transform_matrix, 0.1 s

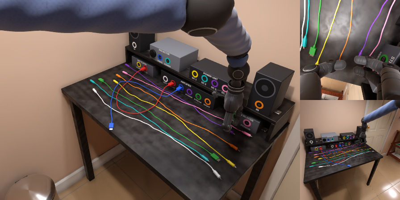R 317 -1080 63, -5 -7 -100, 79 -62 0, 19, tips 0 -22 158, 15 20 160, -15 19 160. Base. Camera -411 -650 775, 80 -10 -60, -12 -99 1
matrix: 0.617 0.785 -0.054 0.317 0.782 -0.619 -0.068 -1.080 -0.086 -0.001 -0.996 0.063; gripper: 0.019; thumb: 0.000 -0.022 0.158; index: 0.015 0.020 0.160; middle: -0.015 0.019 0.160
base: 0.000 0.000 0.000

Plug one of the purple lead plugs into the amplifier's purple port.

matrix: 0.730 0.682 -0.049 0.320 0.680 -0.731 -0.050 -1.082 -0.070 0.003 -0.998 0.062; gripper: 0.018; index: 0.015 0.019 0.160
